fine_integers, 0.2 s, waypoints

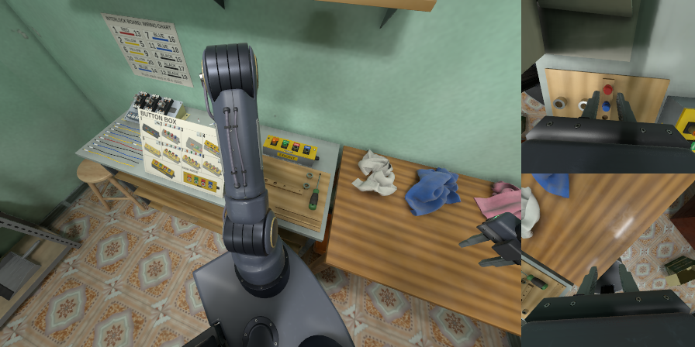R 523 -117 1036, 0 0 -100, -8 -100 0, 39. L 208 528 857, 0 0 -100, 77 64 0, 31. Base. Head 60 55. Camera 9 63 1532, 29 49 -82, 86 -50 0
52321,-11705,103646,-31369,1187,2,3914,20753,52758,85699,-13342,-28435,8,3102,0,0,0,10428,9639

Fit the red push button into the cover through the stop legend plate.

52317,-11723,103642,-31365,1188,4,3914,20822,52594,83921,-13346,-28434,9,3102,-12,4,-1,10426,9639
